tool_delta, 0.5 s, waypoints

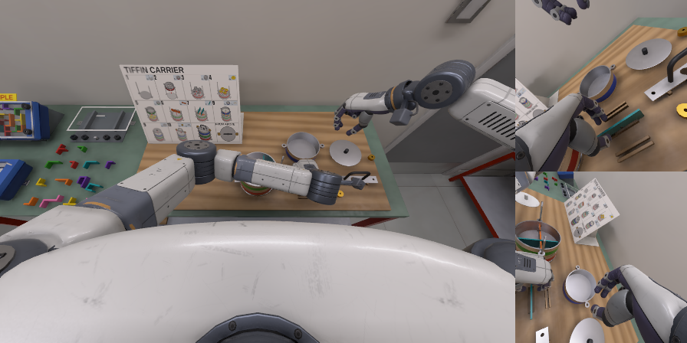R 269 413 359, -1 100 0, -71 0 70, 20, tips 15 29 124, 24 65 125, 6 64 125, -10 40 66, -22 39 60. L 171 574 257, 0 100 0, 0 0 -100, 24, tips 15 -27 124, 24 -66 125, 7 -66 125, -10 -40 66, -21 -39 60. Base. Head 0 63. Camera 647, 0 89 45, 100 0 0

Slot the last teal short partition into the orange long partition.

R500500500500500500499t500500500i500500500m500500500r500500500l500500500 L499500522500500500483t500492500i500508500m500510500r500500500l501500499 B500500500
